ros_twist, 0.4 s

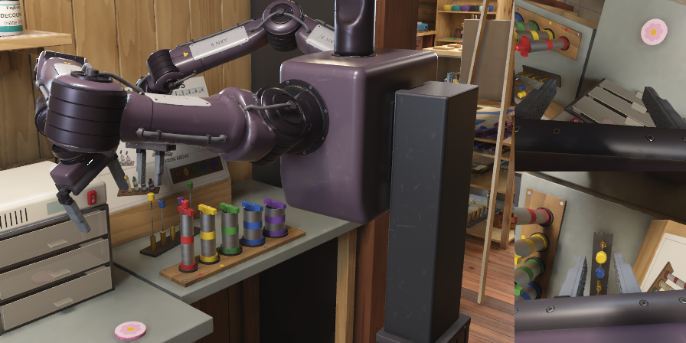R 588 27 191, -5 16 -99, 96 29 0, 34. L 424 290 239, 2 -41 -91, -13 90 -41, 110. Base. Camera -532 1008 654, 60 -75 -29, -78 -63 -1

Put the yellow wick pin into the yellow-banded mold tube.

right_twist: {linear: {x: 0.004, y: 0.000, z: -0.005}, angular: {x: 0.01, y: 0.00, z: 0.01}}
right_gripper: {position: 0.034}
left_twist: {linear: {x: 0.000, y: -0.001, z: 0.000}, angular: {x: 0.00, y: 0.00, z: 0.00}}
left_gripper: {position: 0.110}
cmd_vel: {linear: {x: 0.000, y: 0.000}, angular: {z: 0.000}}
